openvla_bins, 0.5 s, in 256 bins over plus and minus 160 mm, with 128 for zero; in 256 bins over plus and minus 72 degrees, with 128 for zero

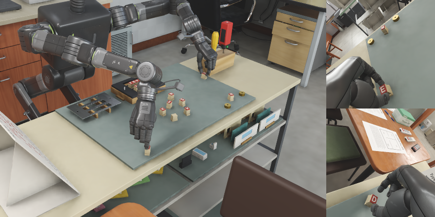R -50 109 1227, -4 85 52, -12 51 -85, 15, tips 15 26 124, 15 68 126, 6 44 74, -10 41 66, -22 40 60. L 189 -166 1729, -4 86 52, -74 -37 56, 7, tips 15 -31 125, 15 -62 126, 7 -44 74, -10 -40 66, -22 -39 60. Base. Camera 793, 4 -85 -52

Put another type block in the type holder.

128 128 128 128 128 128 39 128 128 128 128 128 128 128 128 128 128 128 128 128 128 128 129 110 117 128 128 128 0 129 118 124 130 139 124 128 128 124 128 128 124 129 127 124 128 128 128
